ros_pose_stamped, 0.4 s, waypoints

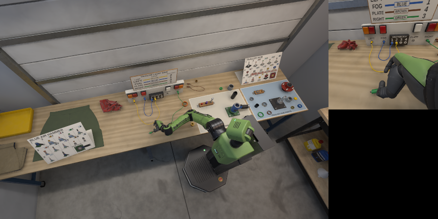R 446 -467 100, 56 -15 -81, -37 -93 -8, 16, tips 17 25 106, 17 69 108, 6 44 74, -10 41 66. Base. Camera 595 110 1600, -19 -42 -89, -91 40 0
pose: {position: {x: 0.4461, y: -0.4666, z: 0.1005}, orientation: {x: 0.933, y: -0.192, z: 0.304, w: 0.018}}
gripper: {position: 0.0160}
thumb: {thumb_x: 0.0172, thumb_y: 0.0254, thumb_z: 0.1061}
index: {index_x: 0.0172, index_y: 0.0691, index_z: 0.1079}
middle: {middle_x: 0.0060, middle_y: 0.0438, middle_z: 0.0741}
ring: {ring_x: -0.0100, ring_y: 0.0405, ring_z: 0.0661}
base: {forward: 0.0000, left: 0.0000, turn_left: 0.000}

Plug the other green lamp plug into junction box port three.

pose: {position: {x: 0.4403, y: -0.4716, z: 0.0405}, orientation: {x: 0.968, y: 0.034, z: 0.249, w: 0.022}}
gripper: {position: 0.0163}
thumb: {thumb_x: 0.0172, thumb_y: 0.0253, thumb_z: 0.1061}
middle: {middle_x: 0.0053, middle_y: 0.0435, middle_z: 0.0745}
ring: {ring_x: -0.0100, ring_y: 0.0407, ring_z: 0.0655}
